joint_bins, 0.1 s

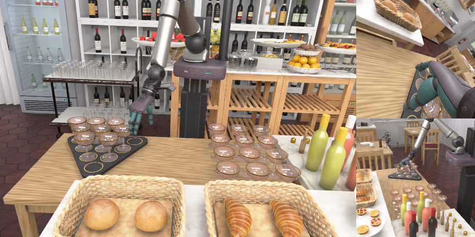R joints 18 50 0 107 15 -15 -11, 557 -152 167, -1 -2 -100, 93 -37 0, 96, tips 15 -12 123, 24 106 124, 6 107 126, -10 40 66, -21 39 60. Torso joints 816. Base. Camera 1530 151 639, -91 -14 -39, -17 98 4

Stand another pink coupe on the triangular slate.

130 127 136 134 118 125 125 255 128 128 128 128 128 128 128 128 128 128 128 128 128 128 128 128 128 128 128
